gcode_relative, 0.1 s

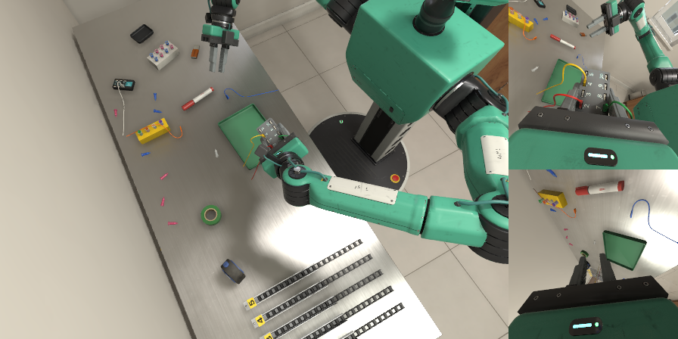R 517 -348 169, 56 47 -68, -79 7 -61, 26. L 533 -29 219, -29 -84 -46, -90 7 43, 50. Base. Camera 782 292 988, -18 -33 -93, -82 57 -4

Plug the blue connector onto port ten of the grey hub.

T1 G91 G1 X-4.3 Y-8.6 Z-10.1 A1.5 B7.4 C0.4 S25.5
T2 G91 G1 X0.0 Y0.0 Z0.0 A0.0 B0.0 C0.0 S39.6
